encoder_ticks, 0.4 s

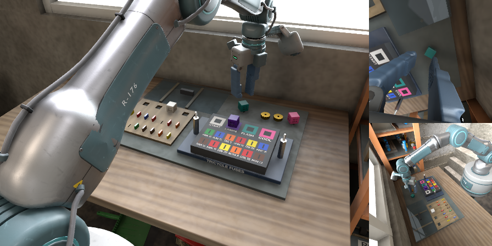R joints 5 56 58 0 65 119, 748 -68 90, 0 0 -100, 82 -57 0, 32. Torso joints 144. Base. Camera -29 -254 559, 71 37 -60, 44 -90 -4
2110,2689,2712,2051,2787,3406,32,144,0,0,2048

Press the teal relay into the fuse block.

2107,2730,2665,2045,2793,3550,32,144,0,0,2048
